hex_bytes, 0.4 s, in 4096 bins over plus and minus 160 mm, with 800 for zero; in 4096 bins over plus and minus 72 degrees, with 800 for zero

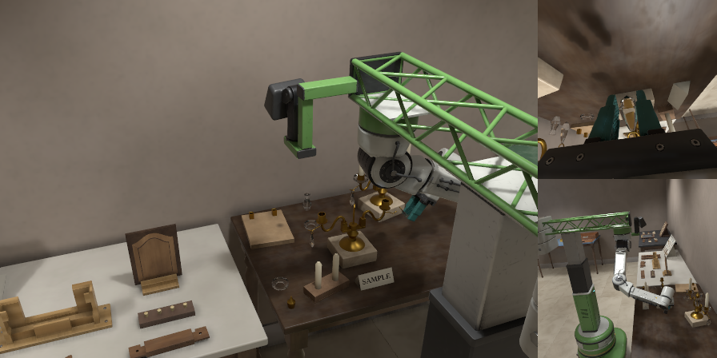R 467 1049 1566, -51 84 -17, 31 0 -95, 28. Base. Camera 1947, -1 49 87, 100 3 0

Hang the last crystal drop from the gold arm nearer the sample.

7A27FA8E27FE7F1802BBB800800800
